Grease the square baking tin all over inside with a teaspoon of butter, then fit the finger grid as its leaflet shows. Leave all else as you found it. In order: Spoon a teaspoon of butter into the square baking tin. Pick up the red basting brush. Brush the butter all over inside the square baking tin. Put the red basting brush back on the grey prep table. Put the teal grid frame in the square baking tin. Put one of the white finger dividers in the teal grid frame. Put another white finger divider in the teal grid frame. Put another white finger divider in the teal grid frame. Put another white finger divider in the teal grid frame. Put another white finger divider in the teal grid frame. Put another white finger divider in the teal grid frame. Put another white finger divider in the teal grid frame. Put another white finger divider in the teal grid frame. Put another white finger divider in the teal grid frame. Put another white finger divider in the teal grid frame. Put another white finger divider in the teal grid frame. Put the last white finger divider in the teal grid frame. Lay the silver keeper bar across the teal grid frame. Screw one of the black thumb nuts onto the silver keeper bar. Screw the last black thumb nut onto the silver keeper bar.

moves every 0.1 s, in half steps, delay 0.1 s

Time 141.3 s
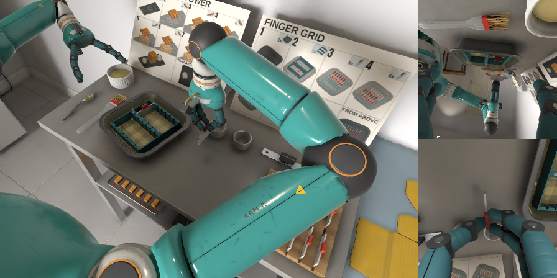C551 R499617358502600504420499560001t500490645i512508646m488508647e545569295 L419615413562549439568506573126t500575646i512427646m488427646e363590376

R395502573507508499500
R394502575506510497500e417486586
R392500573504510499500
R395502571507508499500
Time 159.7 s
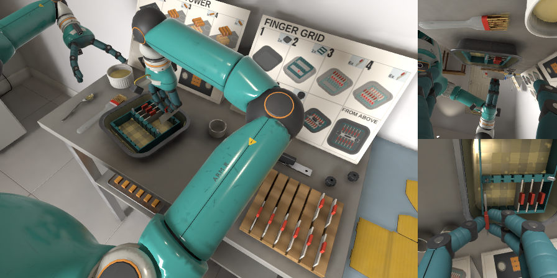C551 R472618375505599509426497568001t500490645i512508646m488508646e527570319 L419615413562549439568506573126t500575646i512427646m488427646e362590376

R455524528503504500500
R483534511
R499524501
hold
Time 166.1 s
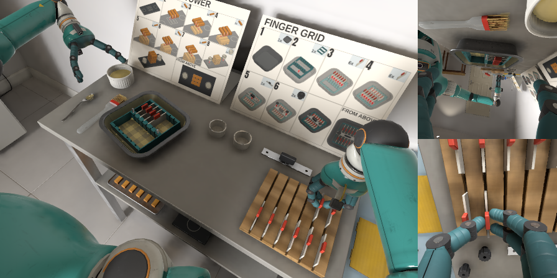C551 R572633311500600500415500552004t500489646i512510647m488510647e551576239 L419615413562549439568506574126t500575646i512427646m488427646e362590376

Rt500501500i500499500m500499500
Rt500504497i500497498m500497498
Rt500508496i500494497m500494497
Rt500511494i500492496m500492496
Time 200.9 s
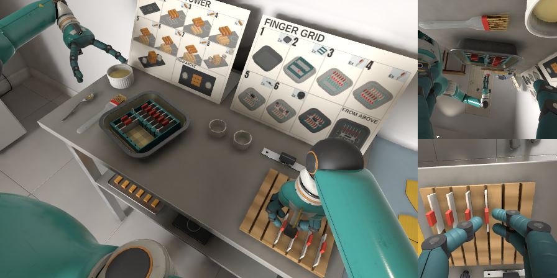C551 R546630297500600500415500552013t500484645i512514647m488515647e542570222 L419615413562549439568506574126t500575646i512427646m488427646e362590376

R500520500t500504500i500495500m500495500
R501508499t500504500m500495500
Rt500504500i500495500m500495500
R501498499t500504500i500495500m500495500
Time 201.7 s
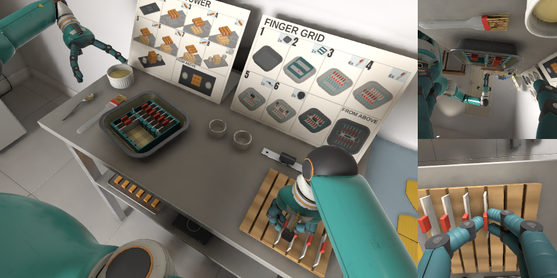C551 R546633297500600500415500552003t500487646i512508647m488508647e542570222 L419615413562549439568506574126t500575646i512427646m488427646e362590376

R501496501
R500478500t500510496m500493497
R494458503
R472452517
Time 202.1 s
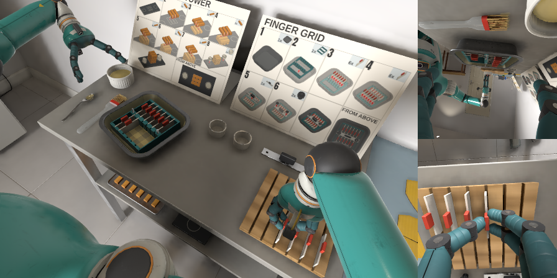C551 R546630297500600500415500552001t500490645i512508646m488508646e542570222 L419615413562549439568506573126t500575646i512427646m488427646e362590376

R443456534i500493497
R415460551e540512568
R398464562
R391474569501502501500
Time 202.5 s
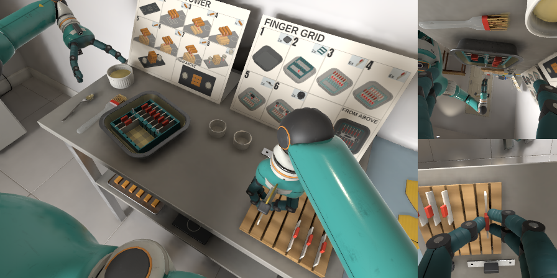C551 R532620306501600500415501552001t500490645i512508646m488508646e547571231 L419615413562549439568506573126t500575646i512427646m488427646e362590376

R388486575501506501500
R391494581503508500500
R392498582506508500500e503518667
R392502582506510500500e480508661
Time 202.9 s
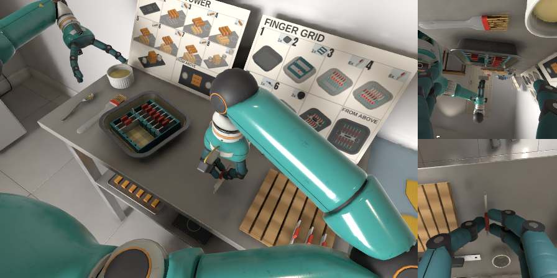C551 R508617323501600502417500555001t500490645i512508646m488508646e555576263 L419615413562549439568506573126t500575646i512427646m488427646e362590376

R392502582506510500500
R392502582506510500500
R394500583506510500500
R392500582506508500500
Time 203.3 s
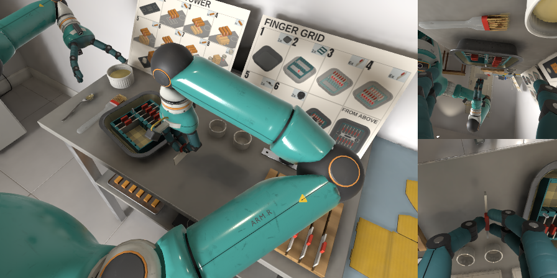C551 R484617341503600506421499562001t500490645i512508646m488508646e547578298 L419615413562549439568506573126t500575646i512427646m488427646e362590376

R392502582506508500500
R392502582506510500500e401490593
R395502582506510500500e400488578
R407506573507508499500
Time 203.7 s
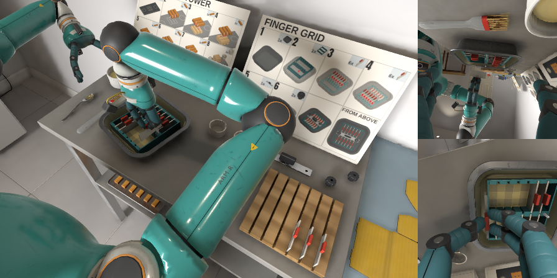C551 R461617359504600508426498567001t500490645i512508646m488508646e527577323 L419615413562549439568506573126t500575646i512427646m488427646e362590376

R424512559506506500500
R456524535
R486534514
R499524504
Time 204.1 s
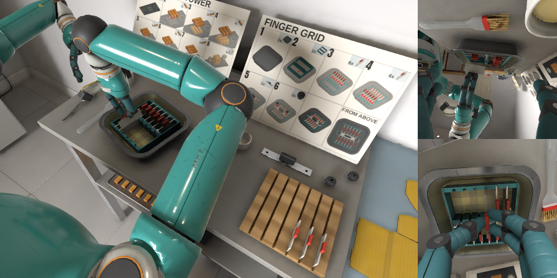C551 R447622370505599510428497570001t500490645i512508646m488508646e510577333 L419615413562549439568506573126t500575646i512427646m488427646e362590376

R501508501503500500500
hold
hold
R500508500500498500500
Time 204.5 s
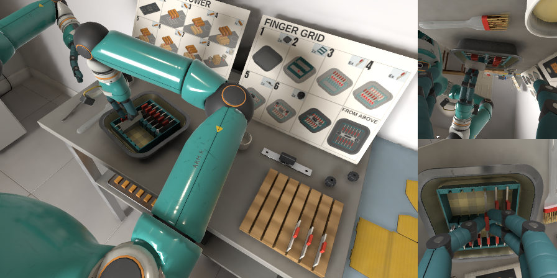C551 R447624370505599512428496570001t500490645i512508646m488508646e511579333 L419615413562549439568506573126t500575646i512427646m488427646e362590376

R499516499500496500500
R499516499
R499512499
R497508497
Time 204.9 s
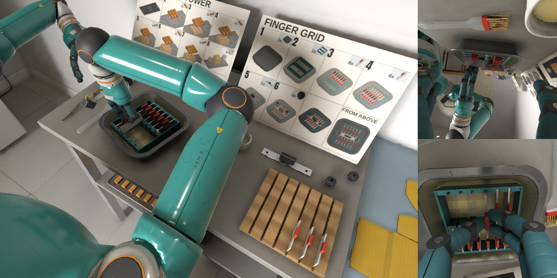C551 R447626370505599512427496568001t500490645i512508646m488508646e511581334 L419615413562549439568506574126t500575646i512427646m488427646e362591376

R497504497
R500502500496500504500
R503504503492500508500
R506506506489500511500
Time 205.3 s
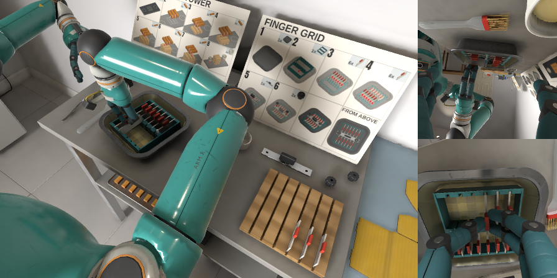C551 R446627370503599510427495568001t500490645i512508646m488508646e511582334 L419615413562549439568506574126t500575646i512427646m488427646e362591376

R506508506489500511500
R504510504493500507500
R503512503
R501510501
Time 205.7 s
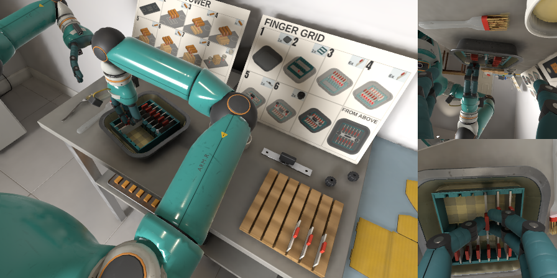C551 R447630371497600503428495569001t500490645i512508646m488508646e513585333 L419615413562549439568506574126t500575646i512427646m488427646e362591376

R500506500
hold
hold
hold
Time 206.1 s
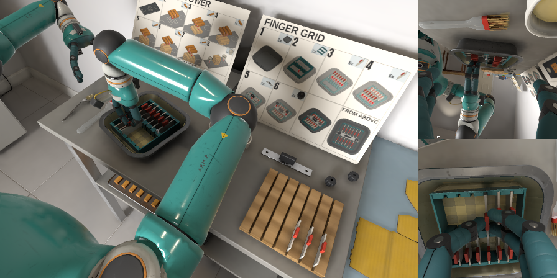C551 R447631370497600503428495569001t500490645i512508646m488508646e514586333 L419615413562549439568506574126t500575646i512427646m488427646e362591376

Rt500505498i500496499m500496498
Rt500501500i500499500m500499500
R500498500t500498500i500502500m500502500
R499496501t500497500i500503500m500503500
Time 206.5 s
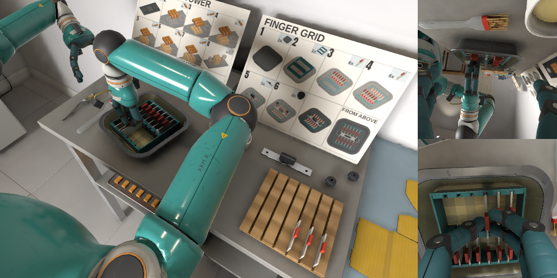C551 R447631370497600503428495569003t500489645i512509647m488509647e514586333 L419615413562549439568506574126t500575646i512427646m488427646e362591376

Rt500496500i500504500m500504500
R500494500t500497500i500503500m500503500
R501478499i500503500m500504500
R508462494m500502500e501472493
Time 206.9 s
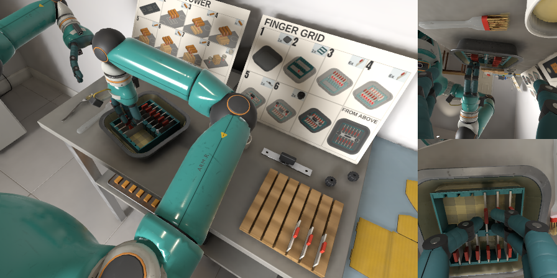C551 R447629371497600503428495569010t500485645i512513647m488513647e513585334 L419615413562549439568506574126t500575646i512427646m488427646e362591376

R533466476500498500500
R561480456499496499500
R586494439499494499500
R600500425499494499500
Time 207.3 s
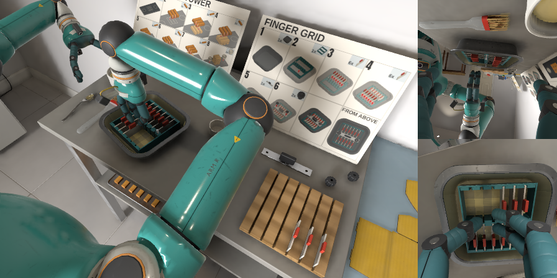C551 R456623364497600503426496567012t500485645i512514647m488514647e520581329 L419615413562549439568506574126t500575646i512427646m488427646e362591376

R608504421499494499500e598504411
R608504421499494499500e592498397
R608504421497494500500e582494384
R608504421496494499500
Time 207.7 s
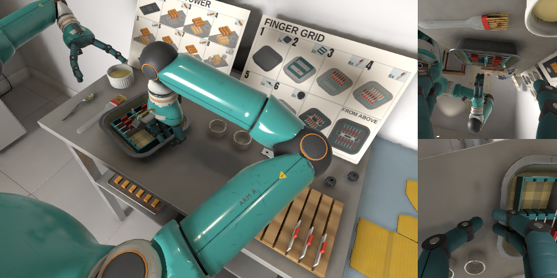C551 R480623347497600503423496564012t500485645i512514647m488514647e541582310 L419615413562549439568506574126t500575646i512427646m488427646e362590376

R608504421497494497500
R608502424499494499500
R608502424499494499500
R606502422499494499500
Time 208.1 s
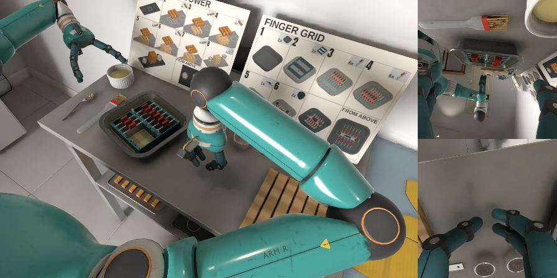C551 R503624329498600502420497560012t500485645i512514647m488514647e554580279 L419615413562549439568506574126t500575646i512427646m488427646e362590376

R608504421497494497500
R608502421497494497500
R608502421499492499500e455466364
R606502422499492499500e451476385
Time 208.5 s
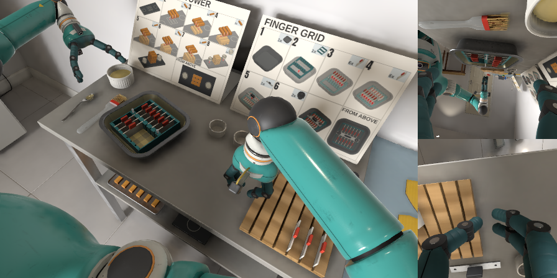C551 R527625312499600501417499556012t500485645i512514647m488514647e552572244 L419615413562549439568506574126t500575646i512427646m488427646e362591376

R603502428500494497500e452484409
R593504432499494496500e459490431
R571502449
R547500467499498499500
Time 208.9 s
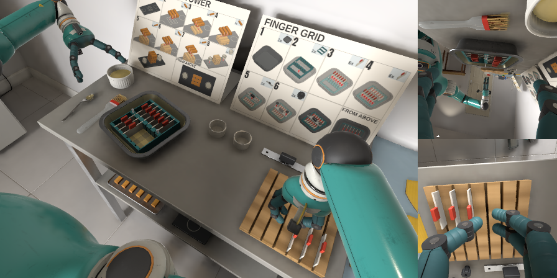C551 R548625296499600500415499552012t500485645i512514647m488514647e541568223 L419615413562549439568506574126t500575646i512427646m488427646e362590376

R521500484
hold
R500500500
hold
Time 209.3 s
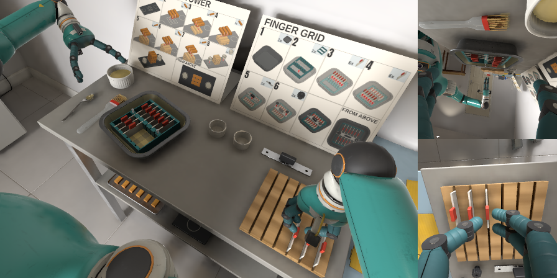C551 R552625293500600500415500552012t500485645i512514647m488514647e539568219 L419615413562549439568506574126t500575646i512427646m488427646e363590376

R499504501
R500516503
R500530503
R499534501
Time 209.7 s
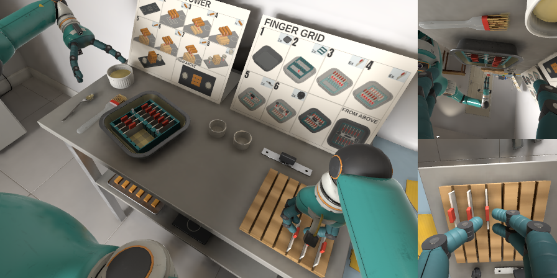C551 R552628293500600500415500552012t500485645i512514647m488514647e539568220 L419615413562549439568506574126t500575646i512427646m488427646e363590376

R499530501t500503500i500496500m500496500
R500518500t500504500i500495500m500495500
R501508499m500495500
R501500499t500504500i500495500m500494500
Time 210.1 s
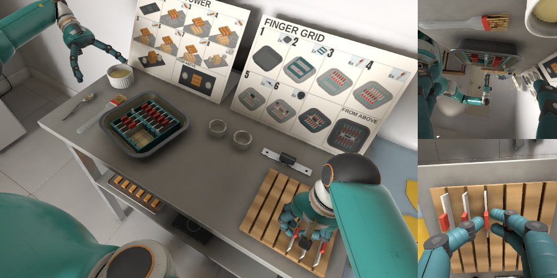C551 R552633293500600500415500552006t500488645i512511647m488511647e539568220 L419615413562549439568506574126t500575646i512427646m488427646e363590376

R501498499t500504500i500495500m500495500
Rt500499500i500498500m500499500
Rt500504498i500497498m500497498
Rt500508496i500495497m500494497
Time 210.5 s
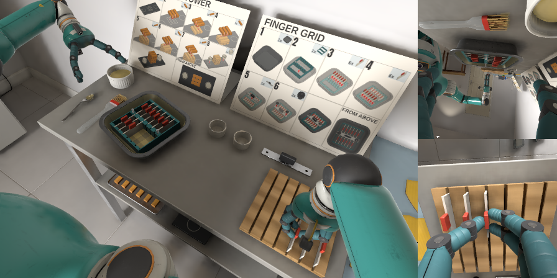C551 R552633293500600500415500552004t500488646i512509647m488509647e539568220 L419615413562549439568506574126t500575646i512427646m488427646e363590376

Rt500512495i500493496m500492496
R500496500
R500480500i500493497
R497462503m500492497
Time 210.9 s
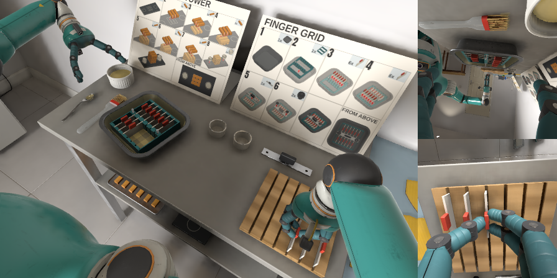C551 R552631293500600500415500552001t500490645i512508646m488508647e539568220 L419615413562549439568506574126t500575646i512427646m488427646e363590376

R477456514
R455456528e517508520
R428460544
R407466557
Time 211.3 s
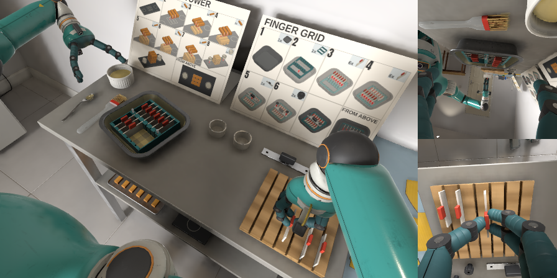C551 R546623297500600500415500552001t500490645i512508646m488508647e541568222 L419615413562549439568506573126t500575646i512427646m488427646e363590376

R397474564500502500500
R395480568501504501500
R398490571503506500500
R400498572504508501500
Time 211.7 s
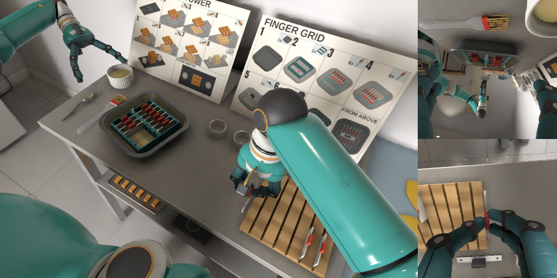C551 R523617312501600501416500554001t500490645i512508646m488508647e550571240 L419615413562549439568506573126t500575646i512427646m488427646e362590376

R400500575504508501500e521538657
R398500576506508500500
R398500576504508499500
R398502573503508500500
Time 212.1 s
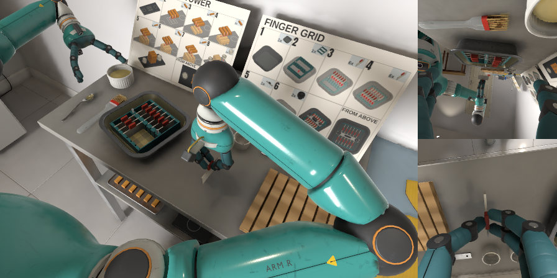C551 R501617329502600504419499558001t500490645i512508646m488508647e555579274 L419615413562549439568506573126t500575646i512427646m488427646e362591376

R398504573506508500500e446506636
R397502575506508500500e433480615
R400500575506508500500e426478602
R400502575506508500500e418488596
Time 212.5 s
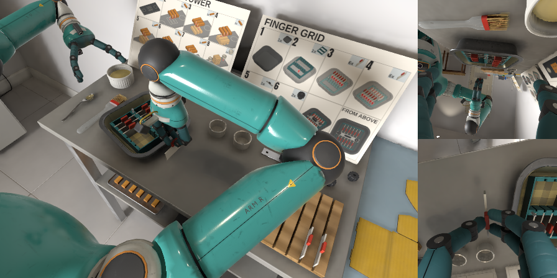C551 R479617345503600507423498563001t500490645i512508646m488508647e543579305 L419615413562549439568506573126t500575646i512427646m488427646e363590376

R398502576506508500500
R401502573506508500500
R415506562506508500500
R434514549506506500500
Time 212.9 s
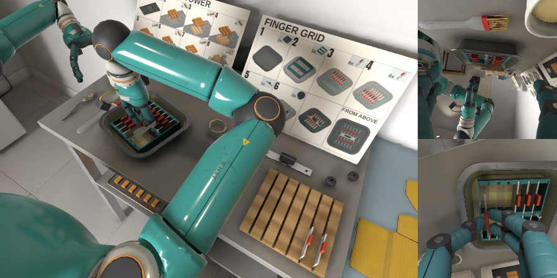C551 R457618361505599510427497568001t500490645i512508646m488508647e523577325 L419615413562549439568506573126t500575646i512427646m488427646e362590376

R465526530
R489532511
R499522501
hold
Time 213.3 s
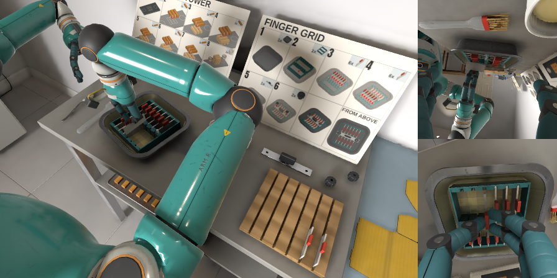C551 R450624367505599511428496569001t500490645i512508646m488508647e515579332 L419615413562549439568506573126t500575646i512427646m488427646e362590376

R500500500
hold
Rt500509496m500491496
R501508499
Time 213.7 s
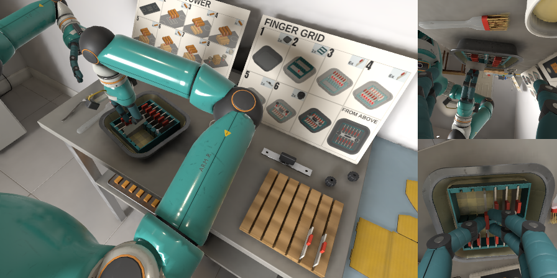C551 R450624367505599512428495569001t500490645i512508646m488508647e515580332 L419615413562549439568506574126t500575646i512427646m488427646e362590376

R503514500501502499500
R503514500
R500512500
R497508497
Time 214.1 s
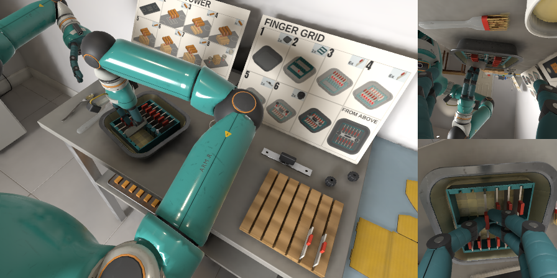C551 R451626367506599512429495570001t500490645i512508646m488508647e515581332 L419615413562549439568506574126t500575646i512427646m488427646e362591376

R496504496499500501500
R499502499496500504500
R504504504492500508500
R507506507489500511500
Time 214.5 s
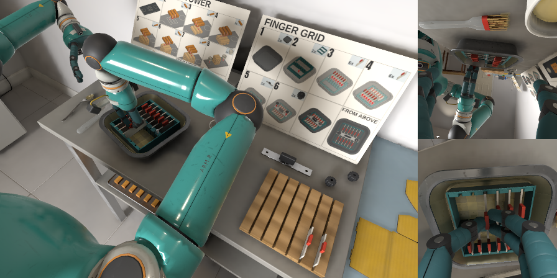C551 R450627366504599510429495570001t500490645i512508646m488508647e515582332 L419615413562549439568506574126t500575646i512427646m488427646e362590376

R506508506489500511500e508508497
R504510504493500507500
R503512503
R501510501
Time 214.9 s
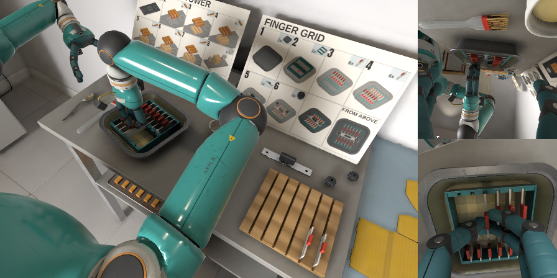C551 R451629367497600503429495570001t500490645i512508646m488508647e518584331 L419615413562549439568506574126t500575646i512427646m488427646e362590376

R500506500
R500504500
hold
hold
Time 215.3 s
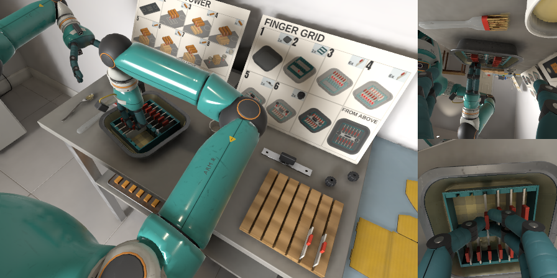C551 R451631367497600504429495570001t500490645i512508646m488508647e518585331 L419615413562549439568506574126t500575646i512427646m488427646e362590376

hold
Rt500505498i500497499m500495498
R500498500t500501500i500499500m500499500
R500496500t500498500i500502500m500502500
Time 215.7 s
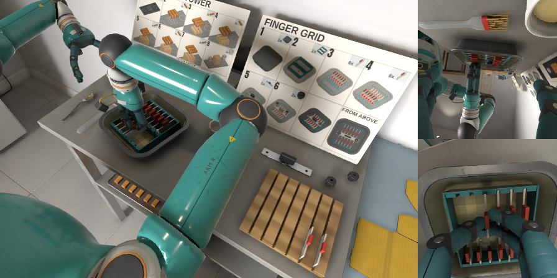C551 R451631367497600504429495570002t500490645i512509646m488508647e518585331 L419615413562549439568506574126t500575646i512427646m488427646e362590376

Rt500497500i500503500m500503500
R500498500t500496500i500504500m500504500
R500494500
R501478499i500503500m500504500
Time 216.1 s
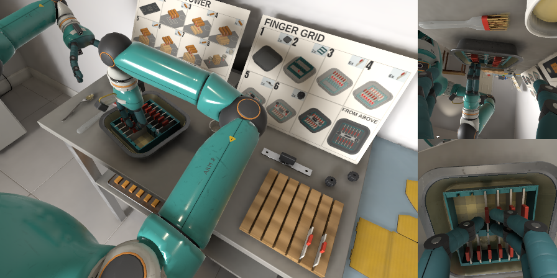C551 R451630367497600503429495570008t500486645i512512647m488512647e518585331 L419615413562549439568506573126t500575646i512427646m488427646e362590376

R508462494
R534466477499498499500
R562480455499496499500
R589494436500494500500
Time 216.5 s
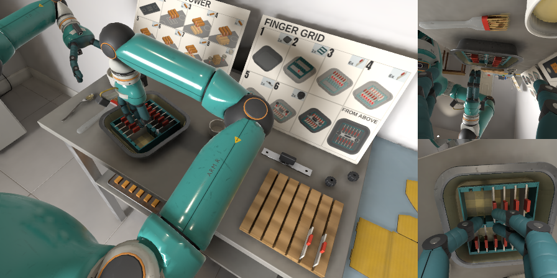C551 R456624364497600503428496570012t500485645i512514646m488515647e520582329 L419615413562549439568506574126t500575646i512427646m488427646e362590376

R603500425499494499500e593496415
R610502421499494499500
R610502421499492499500
R610504421497492497500
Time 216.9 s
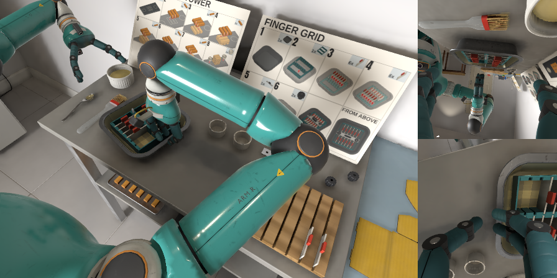C551 R479623348498600503425496566012t500485645i512514646m488515647e540582311 L419615413562549439568506574126t500575646i512427646m488427646e363590376

R610504421496492499500
R609504422497494500500
R609504422499494499500
R610504421499492499500
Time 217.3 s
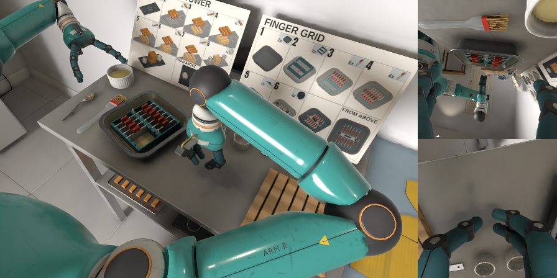C551 R506624328498600502421497561012t500485645i512514646m488515647e555579272 L419615413562549439568506574126t500575646i512427646m488427646e363590376

R609502419499492499500
R609502422499494499500e468460349
R609502422497494497500
R609502422499492499500
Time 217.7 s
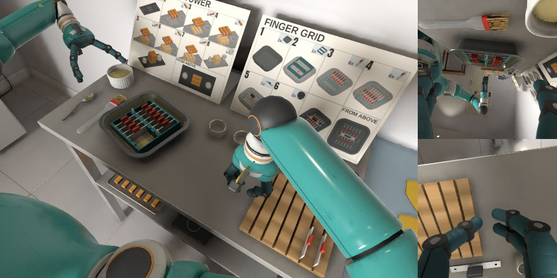C551 R527625313498600501418498558012t500485645i512514646m488515647e552572245 L419615413562549439568506574126t500575646i512427646m488427646e363590376

R609504422500492497500
R606502425499494496500e456490425
R598502431497494497500e466498446
R574502449499494499500e477500466
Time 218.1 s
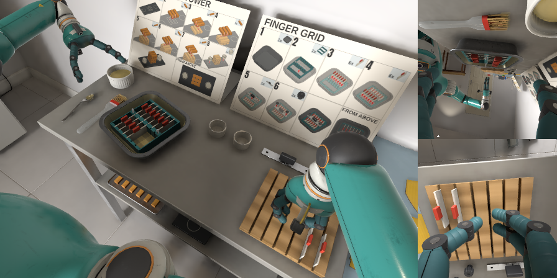C551 R550625296499600501416499554012t500485645i512514646m488515647e541568223 L419615413562549439568506574126t500575646i512427646m488427646e362590376

R547502467
R523500486
R507500496
hold
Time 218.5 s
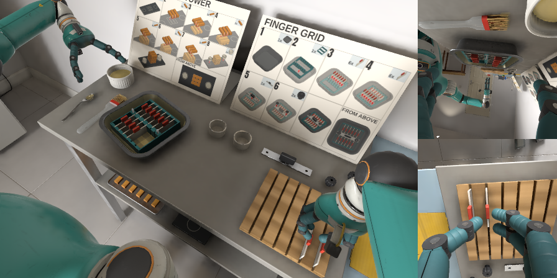C551 R559625289499600500415499552012t500485645i512514646m488515647e538568218 L419615413562549439568506574126t500575646i512427646m488427646e362590376

hold
R496516501
R494532503
R496534501
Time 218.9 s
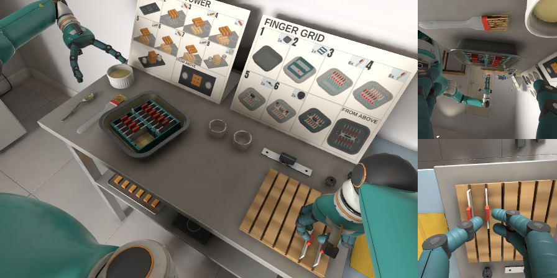C551 R559628289500600500415500552012t500485645i512514646m488515647e538568218 L419615413562549439568506574126t500575646i512427646m488427646e362590376

R500530500t500504500i500496500m500495500
R501518499t500505500i500495500m500494500
R501508499t500505500
Rt500505500i500495500m500494499
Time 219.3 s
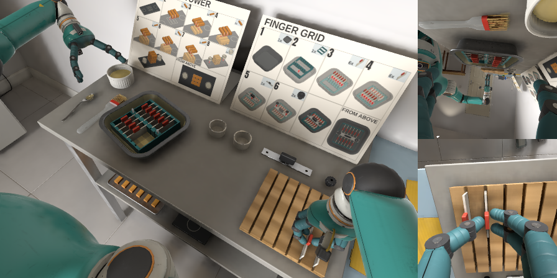C551 R559633289500600500415500552005t500488645i512511647m488511647e538568218 L419615413562549439568506574126t500575646i512427646m488427646e362590376

R500498500t500501500i500495500m500494500
Rt500504499i500497499m500496499
Rt500508496i500495497m500494497
Rt500512494i500493496m500493496
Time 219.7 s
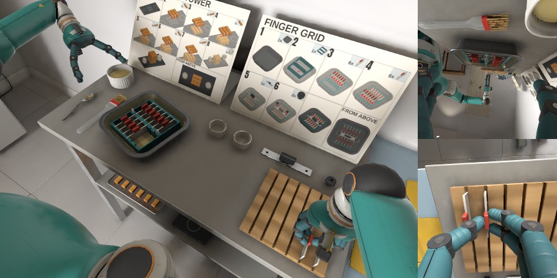C551 R559633289500600500415500552003t500489646i512509647m488508648e538568218 L419615413562549439568506574126t500575646i512427646m488427646e362590376

hold
R501496499t500512495i500492497m500491496
R501480499t500511495
R497462503
